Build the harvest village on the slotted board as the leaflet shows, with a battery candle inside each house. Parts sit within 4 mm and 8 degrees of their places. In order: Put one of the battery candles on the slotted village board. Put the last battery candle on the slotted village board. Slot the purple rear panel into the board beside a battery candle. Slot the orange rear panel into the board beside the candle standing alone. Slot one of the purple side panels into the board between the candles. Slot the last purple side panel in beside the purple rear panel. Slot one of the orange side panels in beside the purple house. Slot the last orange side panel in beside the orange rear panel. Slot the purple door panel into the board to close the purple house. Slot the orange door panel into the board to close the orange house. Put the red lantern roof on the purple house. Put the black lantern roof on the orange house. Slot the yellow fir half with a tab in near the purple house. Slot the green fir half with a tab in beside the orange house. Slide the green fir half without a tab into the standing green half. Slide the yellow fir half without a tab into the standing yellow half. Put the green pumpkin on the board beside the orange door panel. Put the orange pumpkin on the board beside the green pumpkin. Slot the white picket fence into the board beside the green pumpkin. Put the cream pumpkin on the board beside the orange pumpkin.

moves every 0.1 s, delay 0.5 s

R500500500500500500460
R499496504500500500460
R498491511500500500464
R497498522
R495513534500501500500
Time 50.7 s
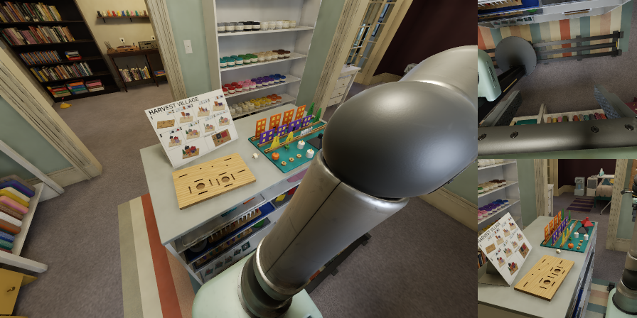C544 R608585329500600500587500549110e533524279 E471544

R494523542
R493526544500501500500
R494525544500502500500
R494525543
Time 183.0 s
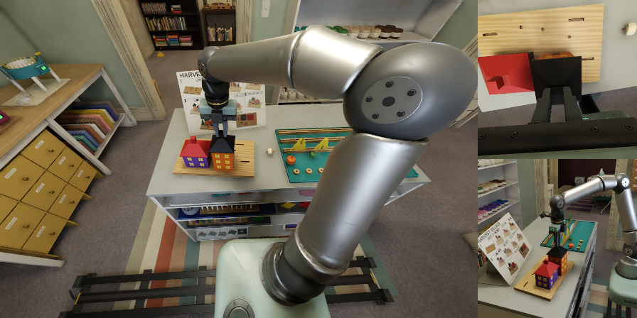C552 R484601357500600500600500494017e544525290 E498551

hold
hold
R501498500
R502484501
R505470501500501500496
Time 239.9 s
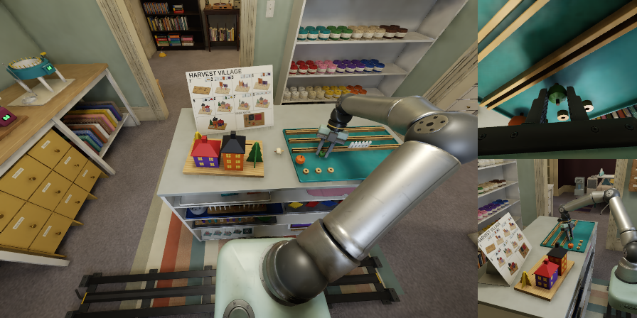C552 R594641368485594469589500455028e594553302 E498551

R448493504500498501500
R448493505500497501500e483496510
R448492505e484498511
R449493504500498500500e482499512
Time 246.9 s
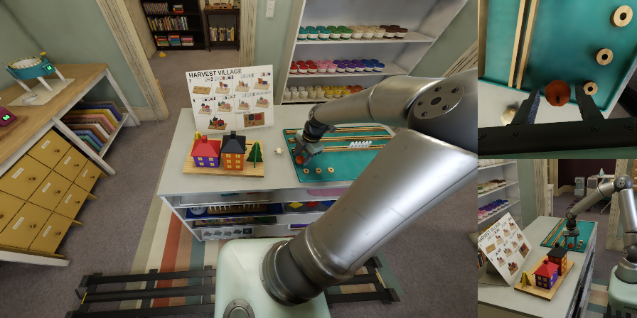C552 R568642360500600499541499409054e566529287 E498551

R500500500500500500460
R500500500500500500460
R500500500500500500460
hold
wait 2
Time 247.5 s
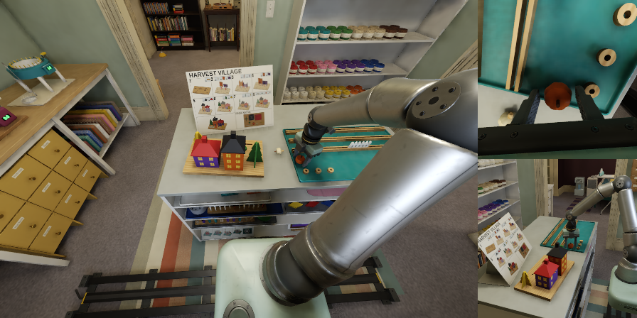C552 R568643360500600499541499409051e566529289 E498551

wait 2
R499485500
R496470501
R485469504500497500500e488492489
R475477508500494500500
R465484511500492500500
R455488513500491500500
R452490514500491501500
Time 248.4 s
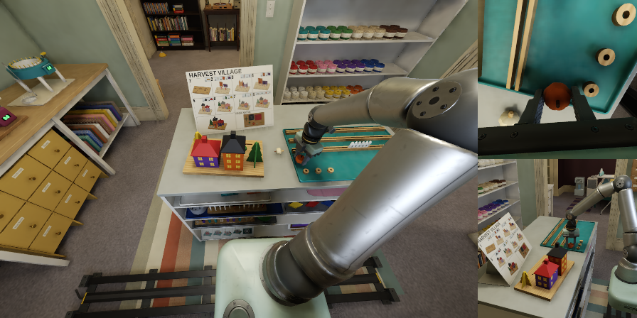C552 R568640360500600500541500409040e565529287 E498551

R452490514500490501500
R452490514500490500500e497505516
R452490515500490500500
R453490515500491501500
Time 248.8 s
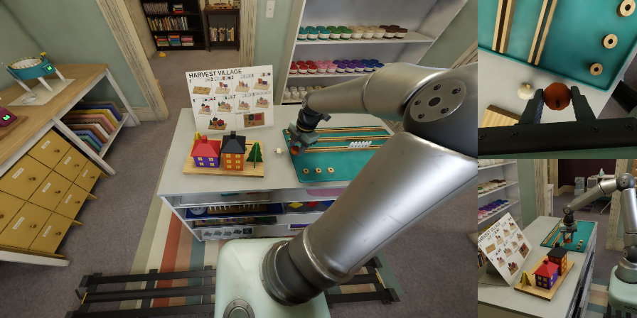C552 R558630363500600500548500412040e560526285 E498551

R452490514500491500500
R453490514501490500500
R453491514501490501500e492511524
R453492514500489501500e492513527
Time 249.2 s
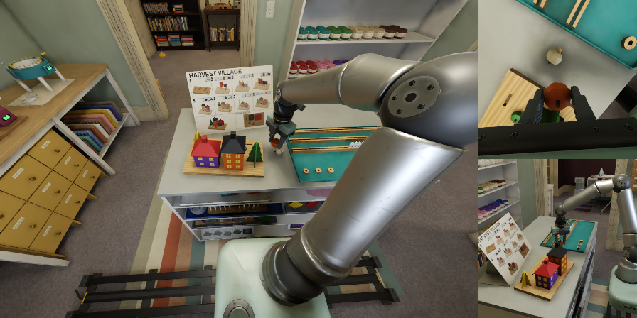C552 R536625370500600500561500421040e557527291 E498551

R455496514500488500500e488514528
R459507512500490500500e486515528
R466520510500494500500e487517526
R478532507e491516522
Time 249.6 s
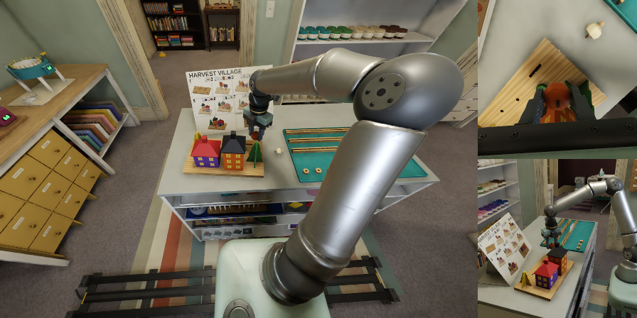C552 R515620376500600500572500431040e553530300 E498551

R488538504e495514518
R495533501e499510513
R499524500
R501512499
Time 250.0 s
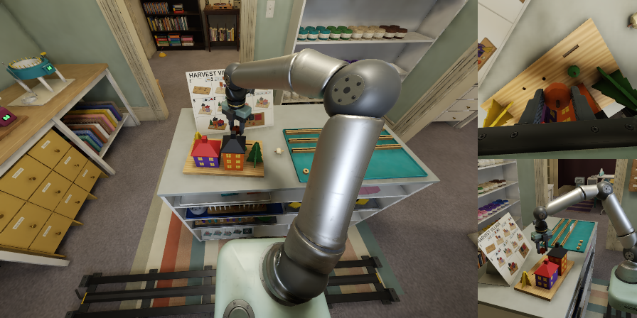C552 R495620382500600500582500443040e548537313 E498551

R500503500
hold
hold
R501502500500500499500
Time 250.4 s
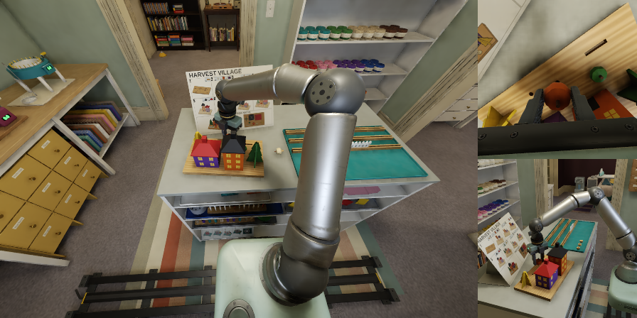C552 R489634384500600500583500445040e545543321 E498551

R501505500499500498500
R500507500499500498500
R500507500
R500507499
R500509500
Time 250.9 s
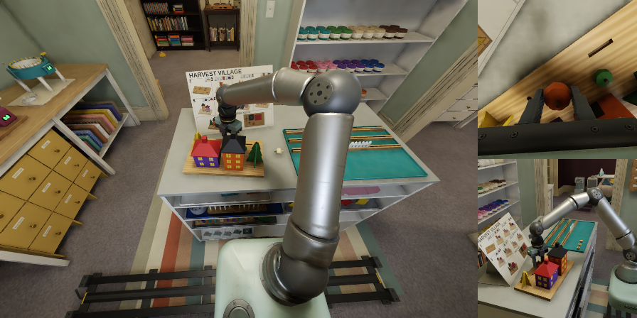C552 R489637384500600500583500445040e545544322 E498551

R500506500
R500502500
hold
hold
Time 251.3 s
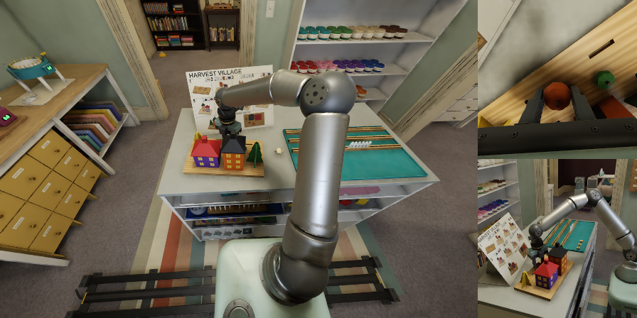C552 R489640384502600499583497445040e544545324 E498551

R500501500500500500510
hold
hold
hold
R501491500
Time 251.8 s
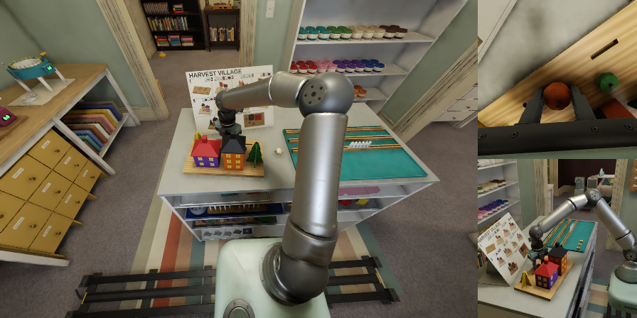C552 R489642384502600499583497445040e543546324 E498551

R502476500
R508464500
R518460500e511486482
R529466500500502500476e516487481
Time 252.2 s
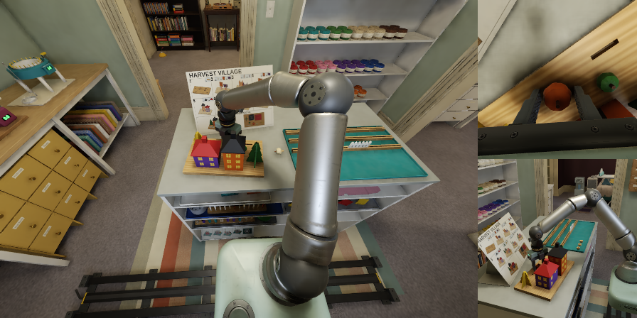C552 R489642384502600499583497445050e543546324 E498551

R536479499500507500500
R542491499500510500500
R548497499499510500500
R551500500499510500500
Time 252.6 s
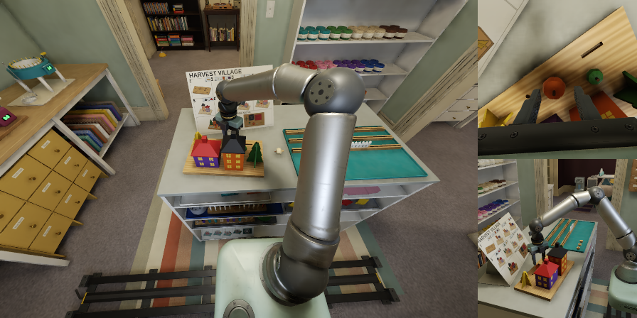C552 R492631384502600499583498445050e544542320 E498551

R552501500500510500500e518495485
R552501499501509500500e519496486
R552501499500509500500
R551501500500509500500
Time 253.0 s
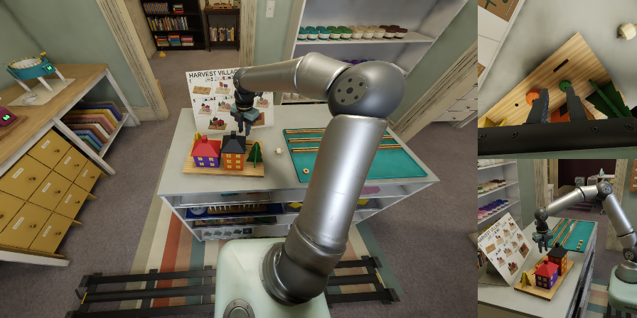C552 R509623384502600499577498436026e551537311 E498551

R552501500500509500500
R553501499500509500500
R552501500500509500500e516503493
R552501500500509500500e518504494
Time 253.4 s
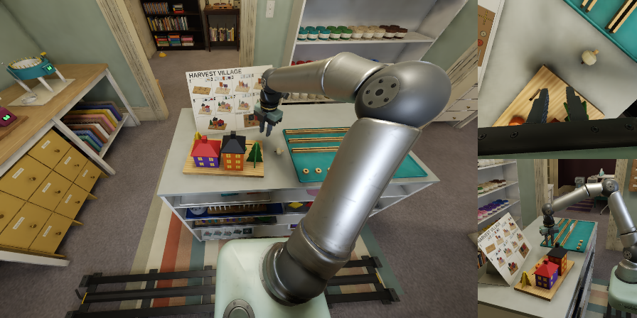C552 R532623383502600499567498426026e559534304 E498551

R552501499500509500500e517504495
R552501499501509500500e516505496
R552501500501509500500e516507498
R552501500500509500500e517509500
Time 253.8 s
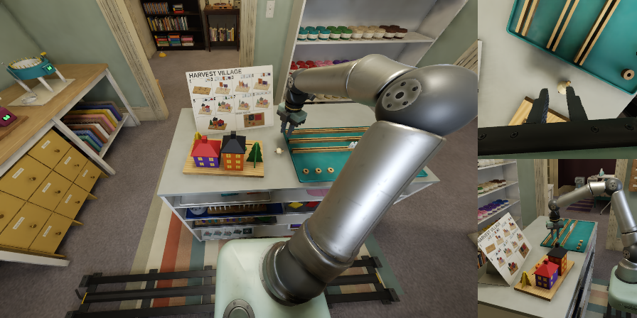C552 R552623383501600499557499418026e565534300 E498551

R551501499500509499500e518510501
R552501499500509499500
R552501500500509500500
R552501500500509500500
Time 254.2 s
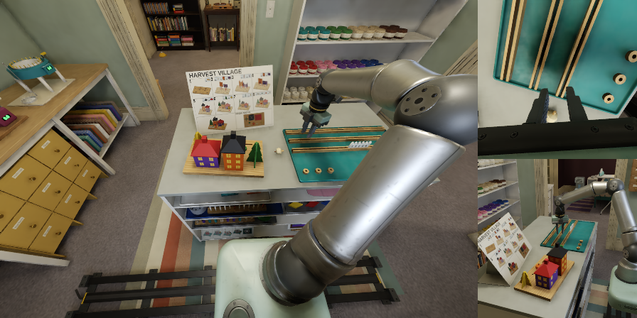C552 R578624383500600500543500410026e572535298 E498551

R552501499501509500500
R552501499501509500500e521518505
R552501500500509500500e522521507
R550501500500508500500e520522509
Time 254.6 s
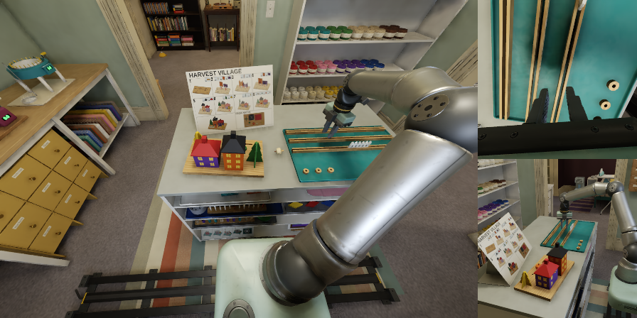C552 R602624382500600499530499405026e580540298 E498551

R546501499500508499500e518522509
R536504499500506499500
R521509500500504500500
R508510501
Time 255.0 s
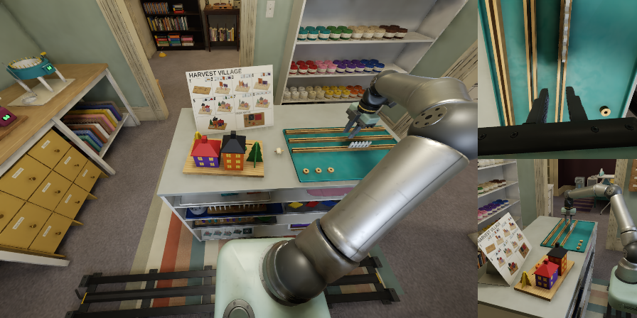C552 R625624382499600500517500401026e589547300 E498551

R502505500
hold
hold
hold
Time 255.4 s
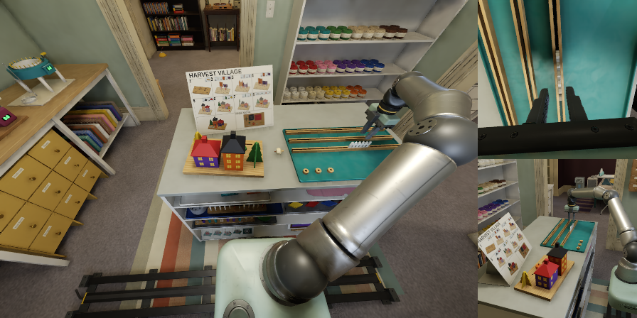C552 R643626382500600500507500400026e597557304 E498551

R500514499501500499500
R500528497
R500530497
R500524500
R500513501
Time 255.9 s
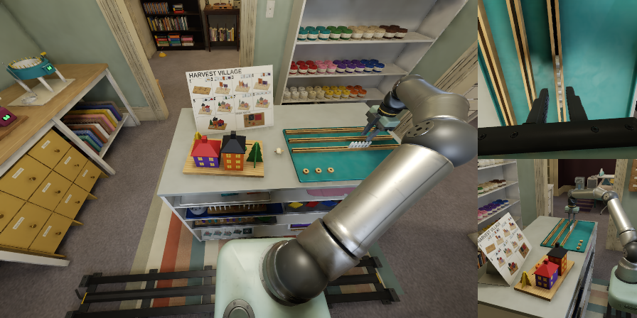C552 R644628382499600500506500400026e598559305 E498551

R500504500
hold
hold
hold
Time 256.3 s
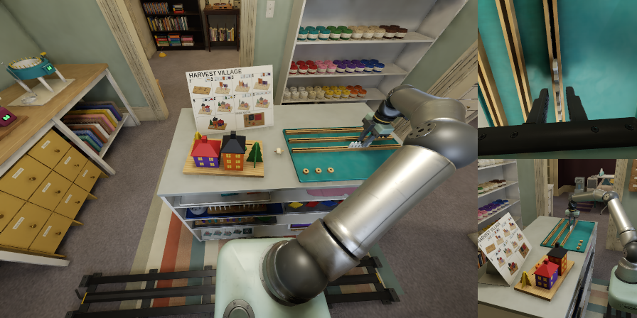C552 R644636381500600500505500400026e599559304 E498551

hold
R500500500500500500474
hold
hold
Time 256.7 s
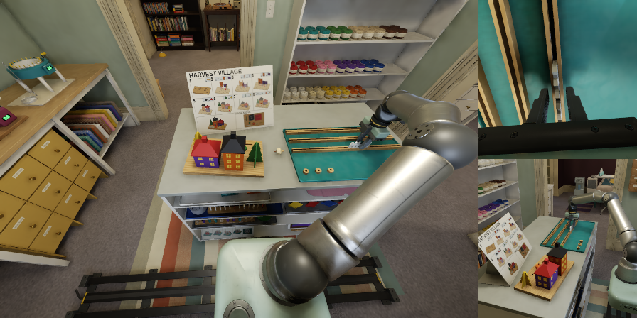C552 R644641381500600501506501400026e600560305 E498551

hold
hold
hold
R500484500
R497469500
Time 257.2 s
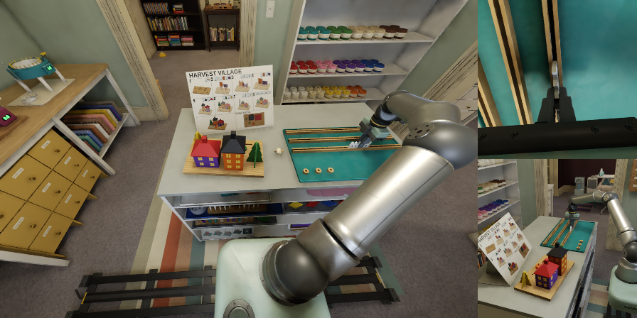C552 R644640381500600501506501400005e600560305 E498551

R481469501500501500500
R466479502e484479492
R455489502e482478491
R451496501500501501500e480478493
R448499502500502501500e479479495
R448499502e479482496
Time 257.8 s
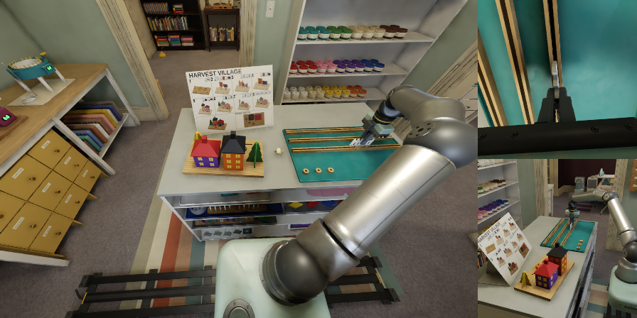C552 R643634381500600501506501400005e598558304 E498551

R448500502500501500500e479484498
R449500502e479486499
R449499502500501500500e479487500
R449499502e480489500
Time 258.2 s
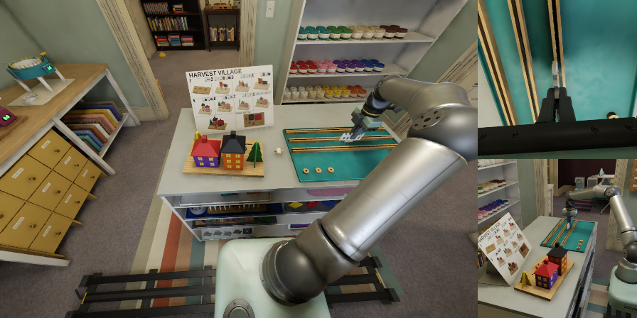C552 R625628382500600501504501400005e590548301 E498551

R448499502500501501500
R448500502500502501500
R449500502
R449499502499501500500
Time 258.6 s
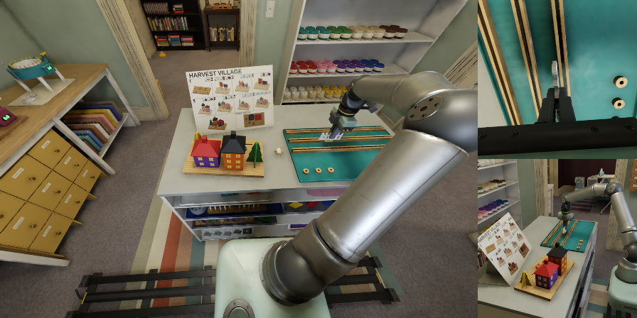C552 R602628383501600501502501400005e580541299 E498551

R449499502e484496504
R448500503500501500500e485497505
R449500502500502501500e484498506
R448499502e483499507
